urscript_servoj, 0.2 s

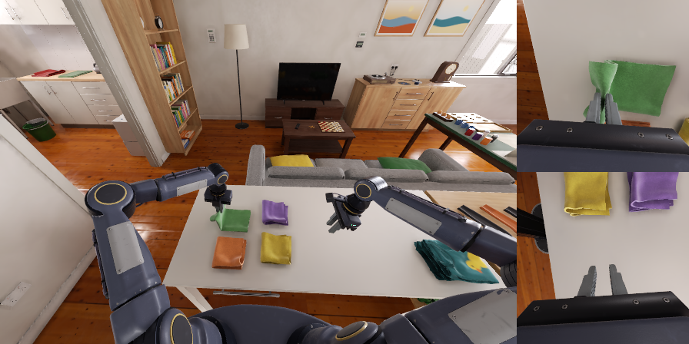R joints 63 47 77 106 -54 73 -59, 427 -256 1001, 0 25 -97, 100 1 0, 22. L joints 29 58 52 87 -71 78 41, 532 210 933, -1 10 -99, -4 -99 -10, 8. Torso joints 575. Base. Camera 57 4 1596, 75 4 -66, 5 -100 0
servoj([1.0951, 0.8151, 1.3449, 1.8460, -0.9462, 1.2745, -1.0233]) # right
rq_move(205) # right
servoj([0.5008, 1.0192, 0.9130, 1.5140, -1.2457, 1.3572, 0.7234]) # left
rq_move(238) # left
set_torso([0.575])
set_base([0.000, 0.000, 0.0000])

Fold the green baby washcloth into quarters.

servoj([0.4632, 1.0238, 0.8947, 1.5201, -1.2606, 1.3634, 0.7631]) # left
rq_move(245) # left
